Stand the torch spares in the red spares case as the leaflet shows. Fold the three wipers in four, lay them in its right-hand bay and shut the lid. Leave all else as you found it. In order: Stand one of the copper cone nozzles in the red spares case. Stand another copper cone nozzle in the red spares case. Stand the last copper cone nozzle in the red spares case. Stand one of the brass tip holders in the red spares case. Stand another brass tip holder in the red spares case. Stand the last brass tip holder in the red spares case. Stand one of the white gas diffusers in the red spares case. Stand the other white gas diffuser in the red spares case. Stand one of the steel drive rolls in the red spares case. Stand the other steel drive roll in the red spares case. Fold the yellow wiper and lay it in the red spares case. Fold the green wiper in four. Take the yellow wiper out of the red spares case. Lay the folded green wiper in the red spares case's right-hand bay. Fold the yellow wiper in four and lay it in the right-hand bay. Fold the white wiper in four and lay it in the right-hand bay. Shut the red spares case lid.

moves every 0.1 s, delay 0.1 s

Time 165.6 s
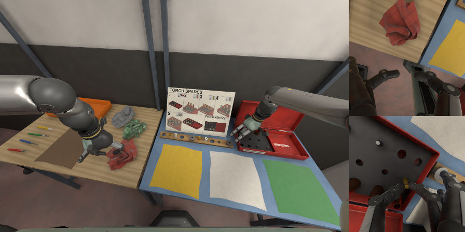C545 R609654363487599498408487464005t500487644i523578645m500510647r477577646e623553296 L434615308500600500599500510028t500524629i523398629m500478630r477397629e373520275 E500545

hold
hold
R500499498
hold
hold
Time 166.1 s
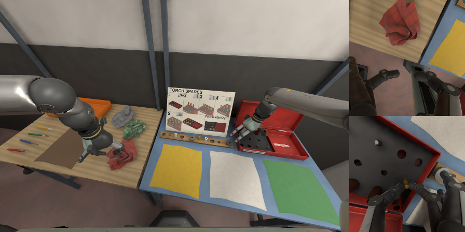C545 R609654363487599498408487464005t500487644i523578645m500510647r477577646e623553296 L434615308500600500599500510028t500524629i523398629m500478630r477397629e373520275 E500545

hold
Rt500504499m500494498
Rt500501500m500499500
Rt500499500m500501500
hold
Rt500499500m500501500
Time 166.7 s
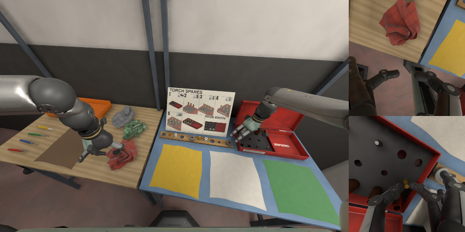C545 R609654363487599498408487464008t500486645i523578645m500512647r477577646e623553296 L434615308500600500599500510028t500524629i523398629m500478630r477397629e373520275 E500545

Rt500498500
Rt500494500i500502499m500505500r500502499
Rt500492500i500512494m500508500r500513493
Rt500494500i500514492m500507499r500514492
Rt500497500i500517490r500514492
